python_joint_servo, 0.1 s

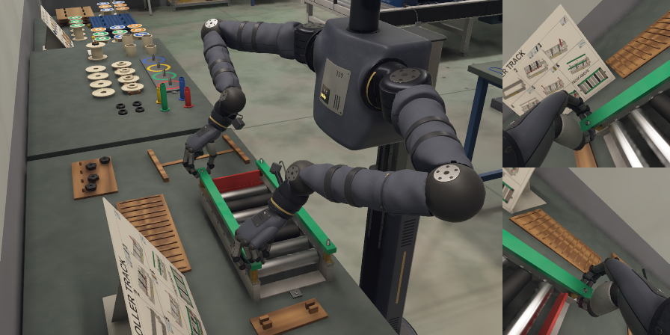R joints 90 53 -118 134 30 -71 99, 432 -175 107, 0 1 -100, 100 0 0, 19, tips 15 30 124, 24 64 125, 6 65 125, -10 43 56, -22 41 51. L joints 75 71 -101 134 31 -64 79, 434 251 105, 0 0 -100, -100 1 0, 19, tips 15 -30 124, 24 -64 125, 6 -64 125, -10 -43 56, -22 -42 51. Torso joints 772. Base. Camera 736 1081 830, -30 -82 -49, -94 35 -2
right.servo_j([1.564, 0.925, -2.054, 2.345, 0.528, -1.247, 1.720])
right.gripper.move(0.019)
right.move_thumb(0.015, 0.030, 0.124)
right.move_index(0.024, 0.064, 0.125)
right.move_middle(0.006, 0.065, 0.125)
right.move_ring(-0.010, 0.043, 0.056)
right.move_little(-0.022, 0.041, 0.051)
left.servo_j([1.315, 1.238, -1.770, 2.331, 0.543, -1.114, 1.377])
left.gripper.move(0.019)
left.move_thumb(0.015, -0.030, 0.124)
left.move_index(0.024, -0.064, 0.125)
left.move_middle(0.006, -0.064, 0.125)
left.move_ring(-0.010, -0.043, 0.056)
left.move_little(-0.022, -0.042, 0.051)
torso.move(0.772)
base.move(0.000, 0.000, 0.000)

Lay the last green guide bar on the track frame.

right.servo_j([1.576, 0.909, -2.090, 2.332, 0.509, -1.230, 1.746])
right.gripper.move(0.004)
right.move_thumb(0.017, 0.043, 0.121)
right.move_index(0.023, 0.058, 0.124)
right.move_middle(0.006, 0.059, 0.123)
right.move_ring(-0.010, 0.044, 0.056)
right.move_little(-0.021, 0.041, 0.051)
left.servo_j([1.301, 1.233, -1.777, 2.320, 0.524, -1.103, 1.386])
left.gripper.move(0.005)
left.move_thumb(0.016, -0.042, 0.120)
left.move_index(0.022, -0.058, 0.123)
left.move_middle(0.006, -0.057, 0.122)
torso.move(0.770)
